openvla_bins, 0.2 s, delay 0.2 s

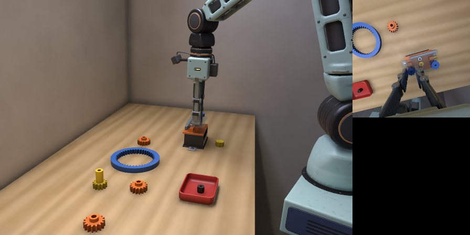R 65 -4 977, -3 95 31, 24 -29 93, 24. Base. Camera 397, 3 -95 -31

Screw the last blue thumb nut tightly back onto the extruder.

128 128 128 128 129 129 62 128 128 128
